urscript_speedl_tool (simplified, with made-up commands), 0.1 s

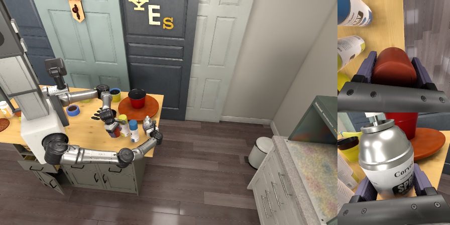R -135 1164 1122, -50 8 86, 87 0 50, 65. L -352 1086 970, 24 97 -9, -36 0 -93, 63. Base. Camera 1250, 2 67 74, 100 -3 0

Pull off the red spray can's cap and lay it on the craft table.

right: speedl(in_tool([0.000, 0.000, 0.000, 0.00, 0.00, 0.00]), a=5)
right: rq_move(104)
left: speedl(in_tool([-0.060, 0.002, 0.222, -0.08, -0.02, 0.19]), a=5)
left: rq_move(112)
set_base([0.000, 0.000, 0.00])
